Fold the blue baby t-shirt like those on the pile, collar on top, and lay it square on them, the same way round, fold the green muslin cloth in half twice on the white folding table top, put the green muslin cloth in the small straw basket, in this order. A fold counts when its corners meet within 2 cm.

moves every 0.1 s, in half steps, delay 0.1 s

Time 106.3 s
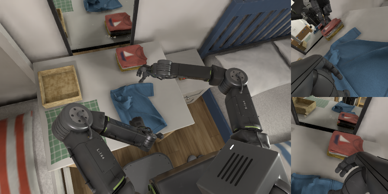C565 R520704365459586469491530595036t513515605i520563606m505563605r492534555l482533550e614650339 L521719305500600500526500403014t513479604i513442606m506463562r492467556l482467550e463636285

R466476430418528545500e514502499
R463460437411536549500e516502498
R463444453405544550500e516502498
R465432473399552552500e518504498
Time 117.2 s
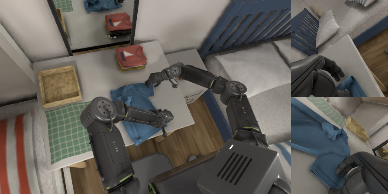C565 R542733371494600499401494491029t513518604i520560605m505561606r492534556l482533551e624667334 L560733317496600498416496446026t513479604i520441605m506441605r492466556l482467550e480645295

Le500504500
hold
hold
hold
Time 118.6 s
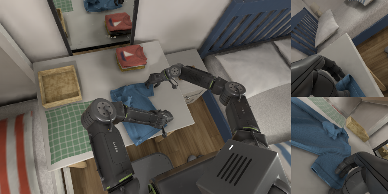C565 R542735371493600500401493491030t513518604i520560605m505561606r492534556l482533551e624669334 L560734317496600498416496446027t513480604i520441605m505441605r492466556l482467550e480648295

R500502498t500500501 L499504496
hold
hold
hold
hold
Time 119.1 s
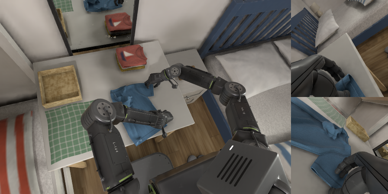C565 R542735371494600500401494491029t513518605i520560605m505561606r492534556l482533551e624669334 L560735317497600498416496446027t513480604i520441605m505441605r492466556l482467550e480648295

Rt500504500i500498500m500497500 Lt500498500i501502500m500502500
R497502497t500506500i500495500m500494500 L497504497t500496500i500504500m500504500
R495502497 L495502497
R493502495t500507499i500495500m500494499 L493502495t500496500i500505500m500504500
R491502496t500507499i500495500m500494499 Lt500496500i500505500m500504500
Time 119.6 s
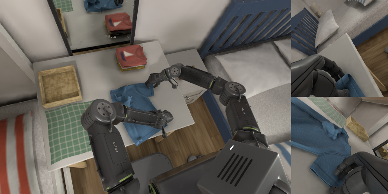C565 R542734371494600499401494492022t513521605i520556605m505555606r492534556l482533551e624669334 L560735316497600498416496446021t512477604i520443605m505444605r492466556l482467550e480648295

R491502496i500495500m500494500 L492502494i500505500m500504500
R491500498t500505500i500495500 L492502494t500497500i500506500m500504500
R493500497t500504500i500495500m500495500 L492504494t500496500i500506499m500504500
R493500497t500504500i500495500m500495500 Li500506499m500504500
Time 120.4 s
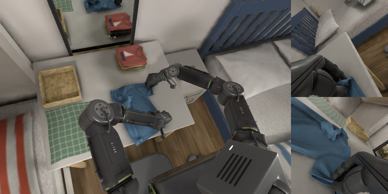C565 R540735371493600499401493491001t513530605i520544606m505544606r492534556l482533551e622669334 L558735315496600498416496446003t513469604i520454606m505454605r492466556l482467550e478648294

Rt500507499i500494498m500494499 Lt500496500i500506499m500505500
Ri499497499m500498499 Li499506498m500506499
Rt501514495i498494497m500494496r500500499l500500499 Lt500495500m500506499
Rt502523491i496491496m499490494r500500497l500500498 Lt501493498m499504498r500500499l500500499
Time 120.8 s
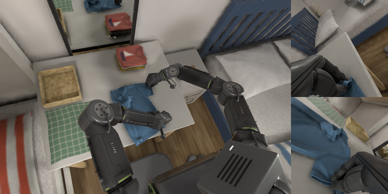C565 R539734371493600500401493491000t513531606i521540605m505542606r492534556l482533550e622669334 L558735315496600498416496446000t513469605i521458605m506457606r492466556l482467550e478648294

R500502498t503528488i495488495m498487493l501500498 Lt502484494i497508497m499508495r500500498l500500498
Rl501500498 Lt503476489i495512495m498512492r500500497
Rt503526488r500500498l501500498 Lt503475489m498513493l501500498
Rr500500498 Lr500500498l501500498
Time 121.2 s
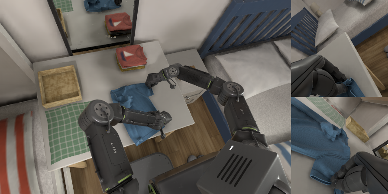C565 R539734371493600500401493492000t513533605i520537604m506542606r492534553l483533548e622669334 L558735315496600498416496446000t512468605i522460605m506458606r492466554l482467549e478648294

Rr500500498l500500498 Lr500500498
Rr500500498l500500498 Lr500500498l500500498
Rr500500498 Lr500500498l500500498
R499498496r500500498l500500498 L498500498r500500498
R499494496r500501498 L498498498r500500498l500500498e488506494
R497486497500498498500l500501498 L495492497502502498500r500500498e481510490
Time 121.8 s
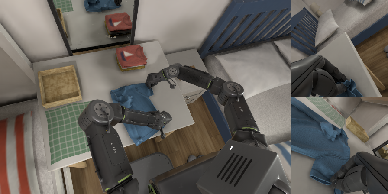C565 R539734371493600500401493491000t513533605i521537604m506542606r492533550l482533545e622669334 L558735315496600498416496446000t512468605i522461605m506458606r492466550l482467546e478648294

R495478495500496498500 L493486495503502495500l500499498e477510487
R492470492500494498500r499501499 L490480494505502493500r499499498e472508484
R490464490499492496500l500501499 L490478492505502493500
R488460491501492494500 L490478492505502493500l500499499
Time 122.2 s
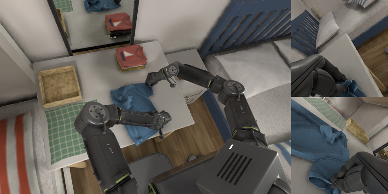C565 R539732371494600499401494490000t513533605i520537604m506542606r492534548l482534543e622667334 L557733315498600499416498446000t512468605i522461605m506458606r492466548l482466543e475650292

R483460489501492494500r500501499 L488480492504502491500r500499499
R481460488502492491500l500501500 L488482491506502490500
R478462486502492489500 L488484491506502490500r500499500l500499500
R479466488502494489500 L490486490506502490500r500499500
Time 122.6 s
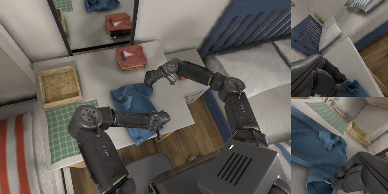C565 R536725369498600499401498484000t513534605i520537604m506542606r492536547l482535543e620663336 L555729314504600502415504448000t512468605i522461605m506458606r492465547l482465543e470650289

R481472488502494489500 L490488494505502493500
R483478489 L492492494503502493500
R488484491501496494500
R492490494501498496500 L497498497502500498500
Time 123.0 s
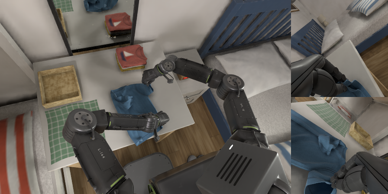C565 R533720367504600500402504481000t513534605i520537604m506542606r492536547l482535543e617660337 L554727313508600505415509449000t512468605i522461605m506458606r492464547l482465543e465651286

hold
hold
hold
R497494495 L499498496502500498500
R494490493500500498500 L497496495
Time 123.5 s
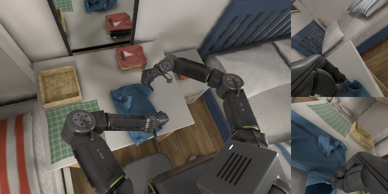C565 R532719367505600501402505481000t513534605i520537604m506542606r492536547l482535543e615659338 L553727313509599505415510449000t512468605i522461605m506458606r492464547l482465543e464652285

R488484491501498496500 L492492494503502495500
R483480489503496493500 L490490490503502493500
R478476486502494491500 L485486489504502491500
R474472483502494491500 L483486487506502490500
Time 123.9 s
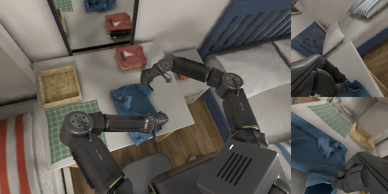C565 R531717366507600501402507480000t513534605i520537604m506542606r492536547l482535543e614658338 L552726313511599507415513449000t512467605i522461605m506459606r492464547l482465543e462652283

R469472480502494489500 L481486488508502490500
R465474479504494489500e458476503 L480488486508502488500
R462482478504494489500e449478503 L480492486507500486500
R460488476504494489500 L478496484507502486500
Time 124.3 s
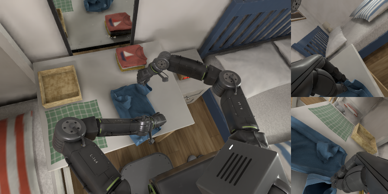C565 R527714364512599503403512477000t513534605i520537604m506542606r492536547l482535543e608654339 L550724311516598510415519451000t512467605i522461605m506459606r492464547l482465543e457654278

R460494476504494489500 L478500486507502486500
R459500474503494487500 L478502486508502488500
R459502474504494489500 L478502486508502488500
R459504474504494489500 L480502486508502488500
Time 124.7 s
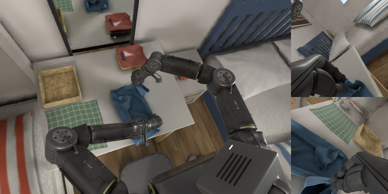C565 R520712360519598505406520473000t513534605i520537604m506542606r492536547l482535543e600652338 L546724309525596514417528453000t512467605i522461605m506459606r492464547l482465543e451658271

R460506476504494489500 L480504486505502487500
R460508476504494489500 L480506486505500487500
R462508476504494491500 L481506488506500488500
R462510476504496491500 L481506488506500488500
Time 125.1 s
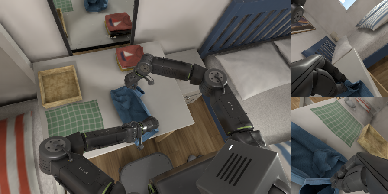C565 R513713356526596508408527471000t513534605i520537604m506542606r492536547l482535543e590652337 L543724307532593517419536455000t512467605i522461605m506459606r492464547l482465543e447661263

R464512475505496493500m497487492 L483508489506500490500
R464516477503496493500 L483510487506500490500
R467520479503496493500 L483510489506500490500
R469524480503496493500 L483512489506500490500
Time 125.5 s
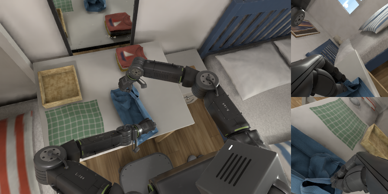C565 R506715352530595510411532469000t513534605i520537604m507542606r492536547l482535543e582652334 L540725305537590521421543456000t512467605i522461605m506459606r492464547l482465543e445665256

R471528482 L488514491505500493500
R474530483503498495500 L488514491505500493500
R478528484 L492514492
R483524487502498498500 L492512494503500495500
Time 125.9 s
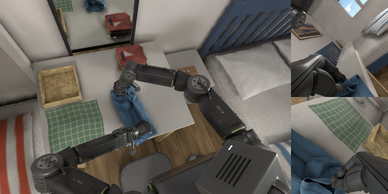C565 R501720350534593512412536468000t513534605i520537604m507542606r492536547l482535543e574655330 L537727304542588523423548457000t512467605i522461605m506459606r492464547l482465543e444668250

R488518491 L495508495
R492514494502498500500 L497506497502500498500
R497508495
hold
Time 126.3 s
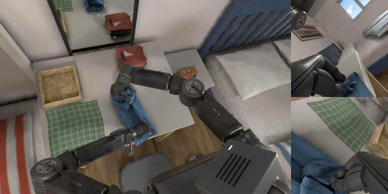C565 R498724348535593513413537467000t513534605i520537604m507542606r492536547l482535543e570657327 L536729303544587524424550458000t512467605i522461605m506459606r492464547l482465543e443670248

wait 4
R504498499 L504498499
hold
hold
R504498499 L504500499
hold
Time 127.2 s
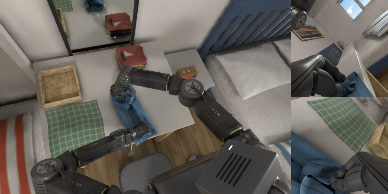C565 R498724348535593513413537467000t513534605i520537604m507542606r492536547l482535543e569658327 L536729303544586524424550458000t512467605i522461605m506459606r492464547l482465543e443670247

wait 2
R502500498 L502500500
R499504496 L500500498500500502500
R496508493498500502500 L498502498498500502500
R492512492499500504500 L497504497497500505500
R490516490497500507500 L495508497497500507500
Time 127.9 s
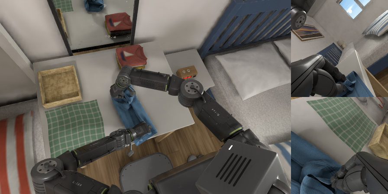C565 R497725348535593513413537467000t513534605i520537604m507542606r492536547l482535543e569658326 L536730303543587524424550458000t512467605i522461605m506459606r492464547l482465543e443670247

R490518490497500507500 L495508495497500507500
R490518490497500507500 L495508495497500507500
R490516490 L495506495497500507500
R492512492499500504500 L497506495
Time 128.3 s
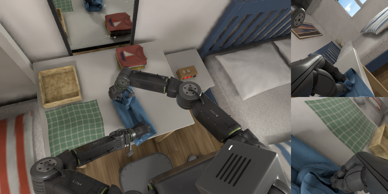C565 R495728346531594512412533466000t513534605i520537604m507542606r492536547l482535543e568660325 L534731302541589523423547457000t512467605i522461605m506459606r492464547l482465543e443669248

R494510493
L502502498498500502500
R502500498500500502500
R502498498
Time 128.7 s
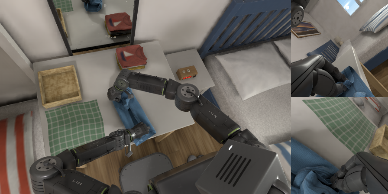C565 R493730345530595511412532466000t513534605i520537604m507542606r492536547l482535543e566662323 L533732302539590522422544457000t512467605i522461605m506459606r492464547l482465543e443668249

hold
hold
hold
hold
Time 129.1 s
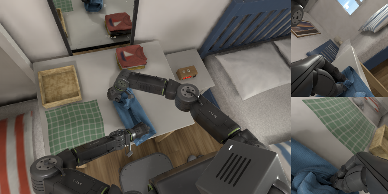C565 R493730345529595511411531466000t513534605i520537604m507542606r492536547l482535543e566662323 L534732302538590522421544456000t512467605i522461605m506459606r492464547l482465543e443668249

Rt502523489i496493496m497488493 Lt503478490i495508496m498511493
Rt501512494i498500499m498497496r500500501l501499502 Lt502488495i497502499m499503497r500500501l501501502
Rt500496499i500512502m499509499r500499505l501498505 Lt501502499i499491501m500492499r500502506l501503504
Rt500488500i501518501m500514499r500498507 Lt501509500i500484502m500487500r500501505l501502506
Rt500485501i501518501m500514500r500499506l500499503 Lt501511500i500486500m500487500r500501503
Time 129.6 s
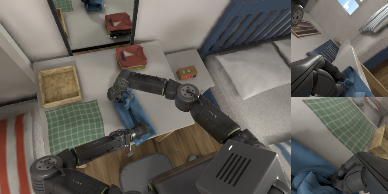C565 R493730345529595511411531466000t512535604i520540605m505545605r492535549l482534545e566662323 L534732302538590522421544456000t512467604i520458605m505456605r492465549l482466544e443668249

Ri499512500m500508500r500499504 Li499489499r500500502l500500503
Rt500496500i499504500r500500502l500500501 Lt500504500i499497499m499497500
Lr500500502l500500501
Rl500500501 Lm500501500r500500502l500500501
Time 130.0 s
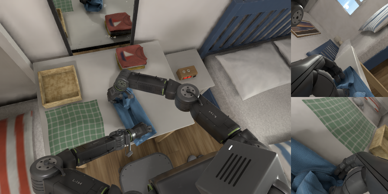C565 R493730345529595511411531466023t513521605i520557605m506557605r492534555l482533548e566662323 L534732302538590522421544456021t513477604i520444605m505444605r492466554l482467549e443668249

Rl500500501 Lt500499500
Rl500500501
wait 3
R504496499 L502496498
R504490499498500502500 L502492498
R506480499497500507500 L500486498
R506470501496500511500 L500480498498500502500
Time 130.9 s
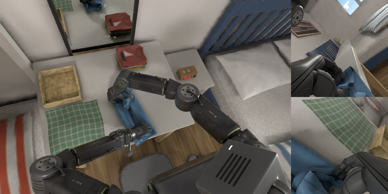C565 R493730345529595511411531466023t513522605i520557605m506557605r492534555l482533549e567662323 L533732302538590522421544456019t513476604i520444605m505445605r492466555l482467550e443667249

R511462502495500513500 L499472496497500505500
R513454503494500518500 L499464496495500507500
R519448502493500522500 L497458497495500507500
R526446504491502525500 L498454498494500510500
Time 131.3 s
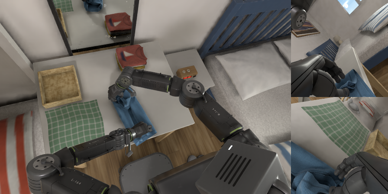C565 R494725346522597509409524465023t513522605i520557605m506557605r492534555l482533549e572660328 L533728301536591520421542456019t513476604i520444605m505445605r492466555l482467550e442663250

R534446505491504525500l500500501 L498456500494500510500
R543452507491506525500 L498458502494498512500
R548456505491508523500 L499462504494498510500
R553462507491510523500 L497466505494498512500
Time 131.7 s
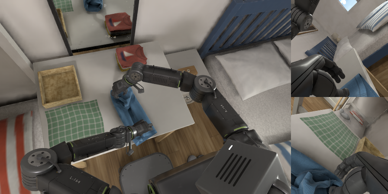C565 R498716346508600504406509466023t513522605i520557605m506557605r492534555l482533550e585659334 L532721301532593518419536454019t513476604i520444605m505445605r492466555l482467550e441653254

R553468507492510520500 L499470504494498512500
R548476505494508518500 L499476504494496510500
R542482505495506513500 L500480502496496509500
R533486503496506509500e542498505 L498486502495498507500
